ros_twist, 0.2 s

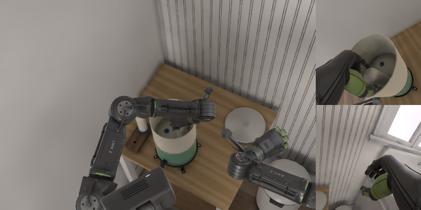R 460 -234 496, 53 -3 -85, 64 -64 42, 31, tips 15 24 125, 21 70 125, 4 70 125, -13 70 122, -27 72 109. L 499 102 311, -1 1 -100, 0 -100 -1, 31, tips 15 -16 124, 15 -80 126, 6 -44 74, -10 -41 66, -22 -39 60. Base. Camera -187 -221 1771, 44 26 -86, 36 -93 -10

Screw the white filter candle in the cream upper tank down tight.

right_twist: {linear: {x: 0.000, y: 0.000, z: 0.000}, angular: {x: 0.00, y: 0.00, z: 0.00}}
right_gripper: {position: 0.031}
right_thumb: {thumb_x: 0.000, thumb_y: 0.000, thumb_z: 0.000}
right_index: {index_x: 0.000, index_y: 0.000, index_z: 0.000}
right_middle: {middle_x: 0.000, middle_y: 0.000, middle_z: 0.000}
right_ring: {ring_x: 0.000, ring_y: 0.000, ring_z: 0.000}
right_little: {little_x: 0.000, little_y: 0.000, little_z: 0.000}
left_twist: {linear: {x: 0.000, y: 0.000, z: 0.000}, angular: {x: 0.00, y: 0.00, z: 0.00}}
left_gripper: {position: 0.033}
left_thumb: {thumb_x: -0.001, thumb_y: -0.010, thumb_z: 0.000}
left_index: {index_x: 0.000, index_y: 0.007, index_z: 0.000}
left_middle: {middle_x: 0.000, middle_y: 0.000, middle_z: 0.000}
left_ring: {ring_x: 0.000, ring_y: 0.000, ring_z: 0.000}
left_little: {little_x: 0.000, little_y: 0.000, little_z: 0.000}
cmd_vel: {linear: {x: 0.000, y: 0.000}, angular: {z: 0.00}}
